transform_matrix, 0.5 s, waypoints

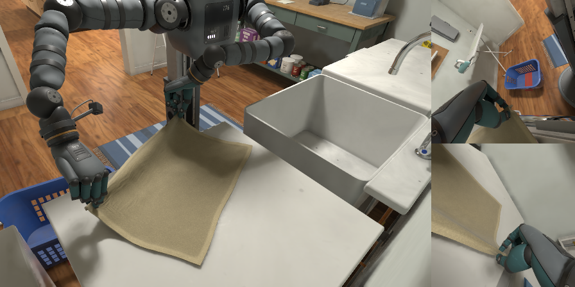R 375 -584 65, 14 -22 -97, 95 29 7, 0, tips 16 37 124, 16 56 125, 7 44 66, -10 42 59, -22 41 53. L 196 -237 66, 12 -21 -97, 89 45 1, 0, tips 15 -36 125, 18 -53 126, 6 -45 63, -10 -43 56, -22 -42 51. Camera 817 -661 545, -56 55 -62, 66 75 6
right matrix: -0.267 0.954 0.136 0.375 0.931 0.292 -0.221 -0.584 -0.250 0.068 -0.966 0.065; gripper: 0.000; thumb: 0.016 0.037 0.124; index: 0.016 0.056 0.125; middle: 0.007 0.044 0.066; ring: -0.010 0.042 0.059; little: -0.022 0.041 0.053
left matrix: -0.438 0.891 0.118 0.196 0.865 0.453 -0.213 -0.237 -0.244 0.009 -0.970 0.066; gripper: 0.000; thumb: 0.015 -0.036 0.125; index: 0.018 -0.053 0.126; middle: 0.006 -0.045 0.063; ring: -0.010 -0.043 0.056; little: -0.022 -0.042 0.051

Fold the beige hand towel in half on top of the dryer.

right matrix: -0.265 0.953 0.145 0.409 0.936 0.290 -0.199 -0.566 -0.232 0.083 -0.969 0.097; thumb: 0.016 0.041 0.122; index: 0.016 0.053 0.124; middle: 0.006 0.044 0.066; ring: -0.010 0.042 0.058; little: -0.021 0.041 0.053
left matrix: -0.439 0.891 0.113 0.229 0.869 0.453 -0.200 -0.220 -0.230 0.011 -0.973 0.099; thumb: 0.016 -0.050 0.120; index: 0.019 -0.038 0.120; middle: 0.006 -0.044 0.063; ring: -0.011 -0.043 0.056; little: -0.021 -0.041 0.051
